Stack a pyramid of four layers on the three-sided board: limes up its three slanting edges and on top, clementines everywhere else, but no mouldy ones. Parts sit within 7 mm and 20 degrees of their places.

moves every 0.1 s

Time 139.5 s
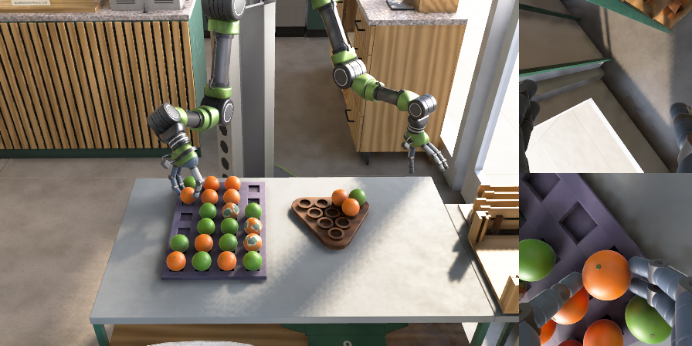C535 R445736562504597476420517557043t500470645i512530647m488530646e461718658 L651764629535582455450557565126t500575645i512426647m488426647e588708711

R528458495505501495500
R541459493506502495500
R552465491506501494500
R561473490507501494500
R565480489507501494500
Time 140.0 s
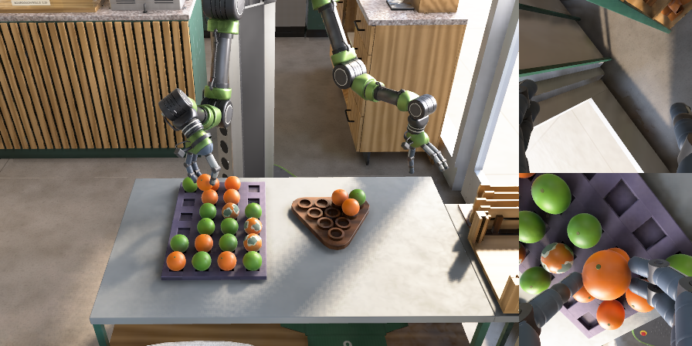C535 R461721559510598484422518560043t500470645i512530647m488530646e462716649 L651764629535582455450557565126t500575645i512426647m488426647e588708710

R568487489507502494500
R569492488506502494500
R569496488506502494500
R569498488506501494500
R570499488506501494500
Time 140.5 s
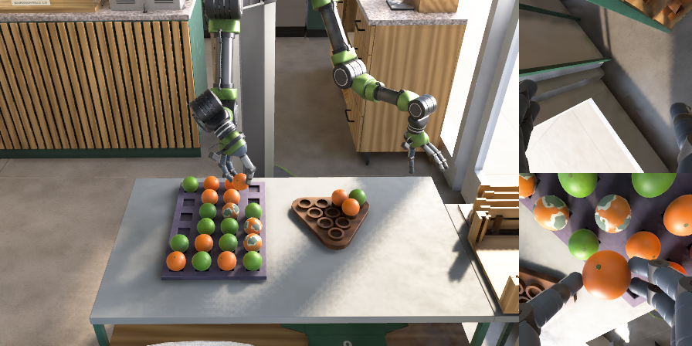C535 R485718554517598492425518563043t500470645i512530647m488530646e469713642 L651764629535582455450557565126t500575645i512426647m488426647e588708711

R570500489506501494500
R570500489506501494500
R569500488506502494500
R569500488506502494500
R569501488506502494500
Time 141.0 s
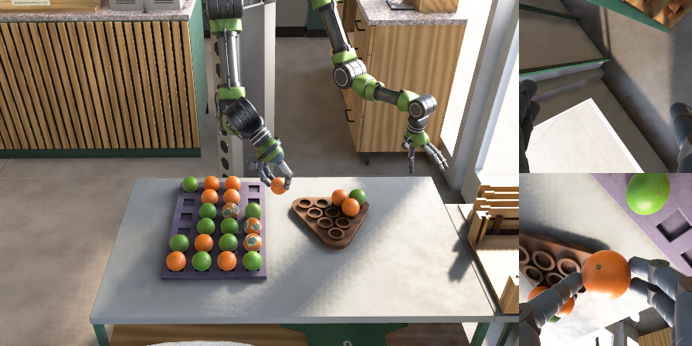C535 R516719549525597502427518566043t500470645i512530647m488530646e478709635 L651764629535582455450557565126t500575645i512426647m488426647e588708711

R569503488506501494500
R567504489506501494500
R563505489506501495500
R556506491506501495500
R546507493505501495500
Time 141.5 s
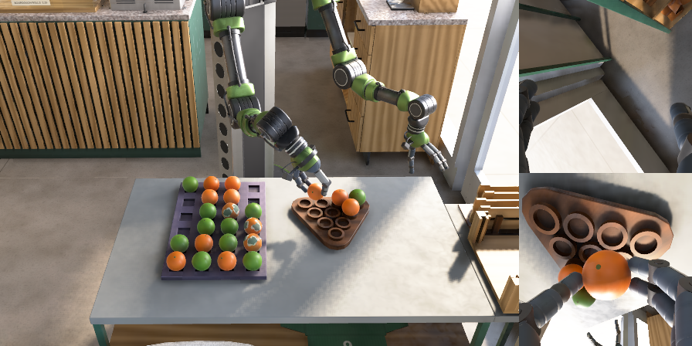C535 R542721544532594510430516569043t500470645i512530647m488530646e488703627 L651764629535582455450557565126t500575645i512426647m488426647e588708711

R533506495504501496500
R519504498
hold
hold
hold
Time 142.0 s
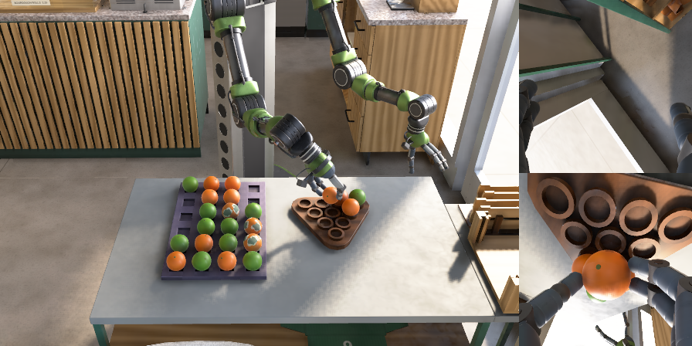C535 R550723542535593513431516570043t500470645i512530647m488530646e491701625 L651764629535582455450557565126t500575645i512426647m488426647e588709711

hold
R502512501
R504524502
R506531503
R506530504
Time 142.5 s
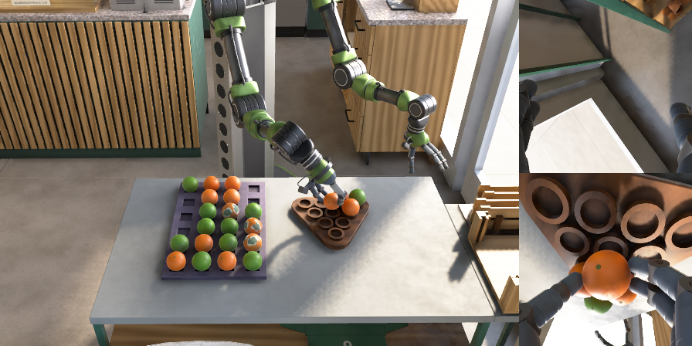C535 R552730542535593513431516570043t500470645i512530647m488530646e491702626 L651764629535582455450557565126t500575645i512426647m488426647e588709711

R504522503
R502515503
R501507502
hold
hold
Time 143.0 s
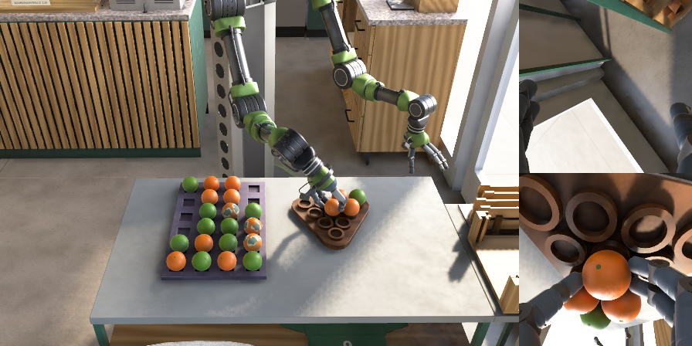C535 R553735543535593513431516570043t500470645i512530647m488530646e491703628 L651764629535582455450557565126t500575645i512426647m488426647e588708711

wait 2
R499498501t500503500i500497500m500497500
R499496501t500499500i500499500m500499500
R498491501500501500500t500498500i500502500m500502500
R495486502t500497500i500503500m500503500
R486481506499502503500t500497500i500504500m500504500
R475478512498502506500t500494500i500506500m500506500
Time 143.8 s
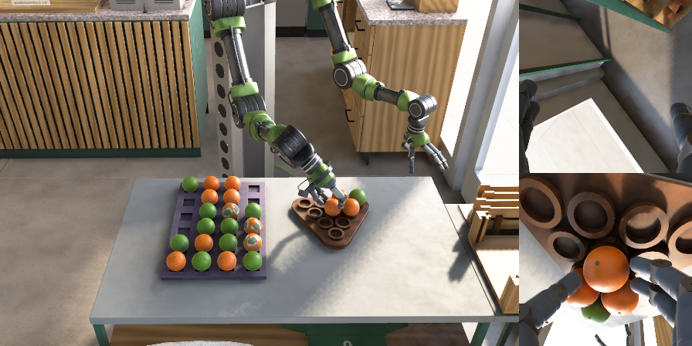C535 R551732543535593513431516571049t500467645i512533647m488533647e490703628 L652764629535582455450557565126t500575645i512426647m488426647e588708711

R460479520497503508500t500494500
R447481526497503508500i500504500m500504500
R438486531498503508500
R434490533498503509500
R432493534498503509500
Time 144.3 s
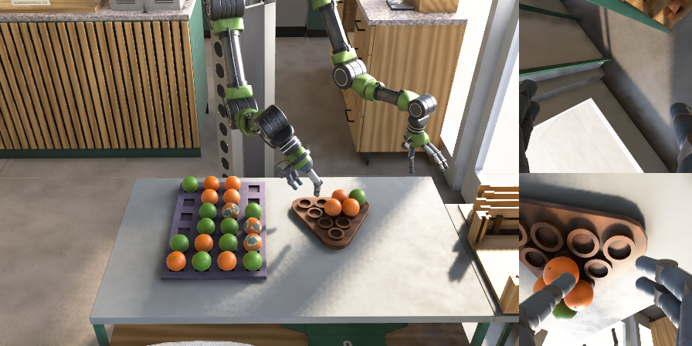C535 R531725553525596508433512573060t500461645i512538647m488538647e484710637 L651764629535582455450557565126t500575645i512426647m488426647e588708711

R432495535498504509500
R431497535498504509500
R431498535498503510500
R431499535498503510500
R432500535498503509500
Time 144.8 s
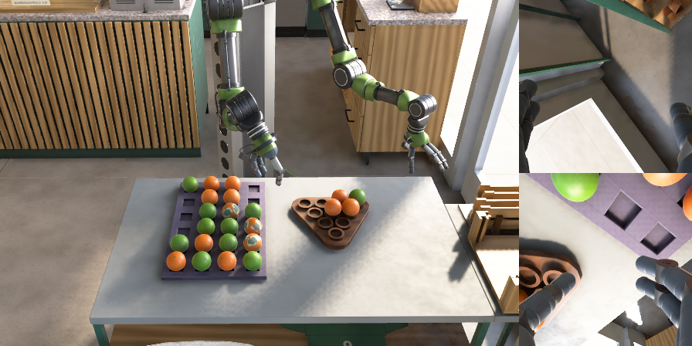C535 R504724566514599503436507576060t500461645i512538647m488538647e475716650 L651764629535582455450557565126t500575645i512426647m488426647e588708711

R435502533498503509500
R439505531498503509500
R449507526499503509500
R459508521499503507500
R474506514
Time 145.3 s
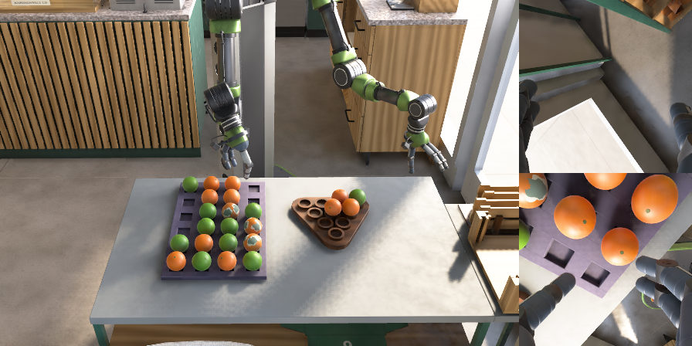C535 R483726577504600500438502579060t500461645i512538647m488538647e471720662 L651764629535582455450557565126t500575645i512426647m488426647e588708711

R486504508500501503500
hold
hold
hold
hold
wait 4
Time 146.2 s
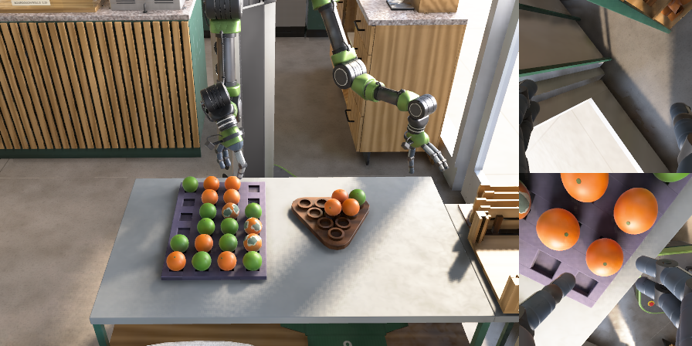C535 R478727579500600500439500579060t500461645i512538647m488538647e470720664 L651764629535582455450557565126t500575645i512426647m488426647e588708711

R499512499
R499525498
R499532499
R499532500499499500500
R500524500
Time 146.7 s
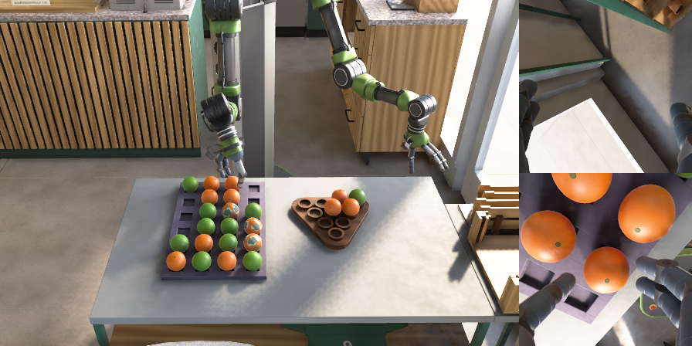C535 R478737578500600500439500579060t500461645i512538647m488538647e470721668 L651764629535582455450557565126t500575645i512426647m488426647e588708711

R500517501
hold
hold
hold
hold
hold
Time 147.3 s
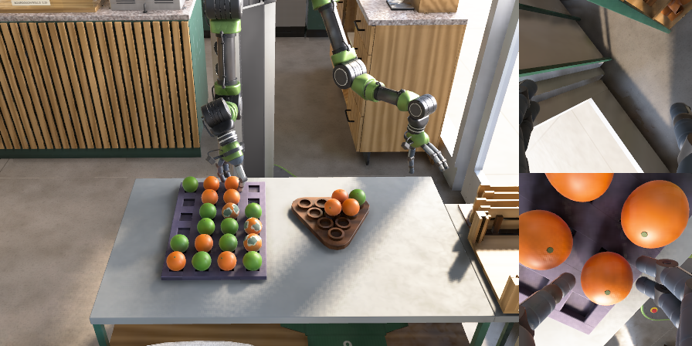C535 R478740578500600499438501579060t500461645i512538647m488538647e471721671 L651764629535582455450557565126t500575645i512426647m488426647e588708711

Rt500505500i500495500m500495500
hold
Ri500495500m500495500
Rt500505500i500495500m500495500
Rt500505500i500495500m500495500
Ri500495500m500495500
Rt500501500i500498500m500499500
Rt500504499i500496499m500496499
Rt500506499i500495499m500495499
hold
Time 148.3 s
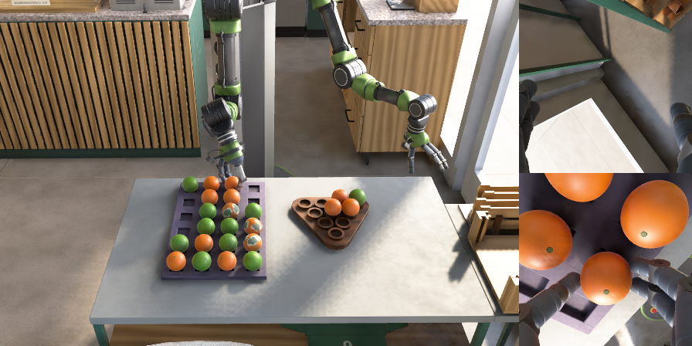C535 R478740578500600499439501579046t500468645i512531647m488531647e471721671 L651764629535582455450557565126t500575645i512426647m488426647e588708711

R502494500500499500500t500507499i500494499m500495499
R505486498500497500500
R514478493499492501500
R526473486498487501500
R539473478497483501500
